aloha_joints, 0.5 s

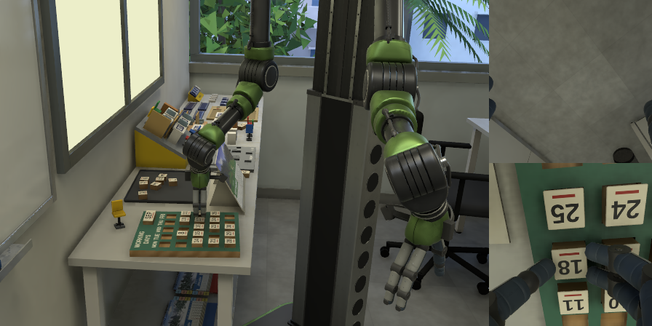R joints -13 -9 74 -24 -98 -34, 302 -216 42, 0 0 -100, 63 78 0, 25, tips 0 -22 145, 12 21 146, -12 20 146. L joints 41 32 53 -28 -115 -46, 442 594 234, 0 0 -100, -100 0 0, 126, tips 0 75 145, 12 -74 147, -12 -74 147. Torso joints 840. Base. Camera 1198 956 720, -64 -69 -33, -74 67 3
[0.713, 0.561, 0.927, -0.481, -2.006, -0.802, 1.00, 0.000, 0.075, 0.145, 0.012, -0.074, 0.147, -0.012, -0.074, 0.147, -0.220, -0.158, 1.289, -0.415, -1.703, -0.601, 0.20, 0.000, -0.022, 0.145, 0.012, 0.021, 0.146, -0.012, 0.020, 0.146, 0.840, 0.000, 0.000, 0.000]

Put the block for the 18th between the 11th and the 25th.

[0.713, 0.561, 0.927, -0.481, -2.006, -0.802, 1.00, 0.000, 0.075, 0.145, 0.012, -0.074, 0.147, -0.012, -0.074, 0.147, -0.220, -0.158, 1.289, -0.415, -1.702, -0.601, 0.23, 0.000, -0.024, 0.145, 0.012, 0.023, 0.146, -0.012, 0.023, 0.146, 0.840, 0.000, 0.000, 0.000]
